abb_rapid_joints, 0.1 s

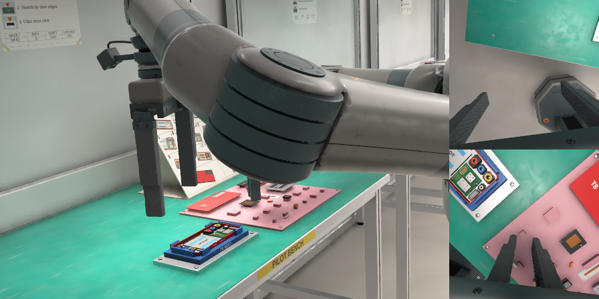R joints 89 49 -84 115 92 -95 44, 546 -246 66, 0 1 -100, 37 -93 0, 27. L joints 111 55 -85 108 -71 107 -123, 528 321 247, 0 0 -100, 0 -100 0, 128. Torso joints 587. Camera 233 1052 476, 27 -94 -22, -96 -26 -7
T_ROB_R: MoveAbsJ [89.0,48.9,-83.7,115.0,91.5,-94.8,44.4], vmax, fine, tool0;
T_ROB_R: g_MoveTo 27.2;
T_ROB_L: MoveAbsJ [111.1,54.7,-84.7,108.2,-70.8,107.1,-123.1], vmax, fine, tool0;
T_ROB_L: g_MoveTo 128.0;
Set_torso [587.1];

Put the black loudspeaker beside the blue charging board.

T_ROB_R: MoveAbsJ [88.6,56.8,-83.2,117.9,91.8,-95.4,51.4], vmax, fine, tool0;
T_ROB_L: MoveAbsJ [111.1,54.7,-84.7,108.2,-70.9,107.1,-123.1], vmax, fine, tool0;
